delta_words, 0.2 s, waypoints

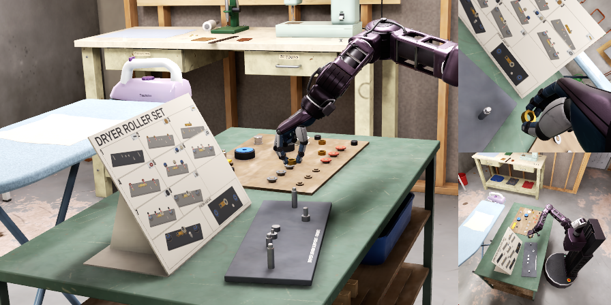R 121 494 1690, 0 100 0, -99 0 15, 15, tips 12 24 105, 20 52 106, 5 52 105, -9 36 47, -18 35 43. Base. Camera 609, -1 27 96, 100 5 0

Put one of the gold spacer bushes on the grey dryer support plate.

R down 16 near 50 ccw 12 close 15t502509497i499494498m500497499r500499500l501499500 B500500500
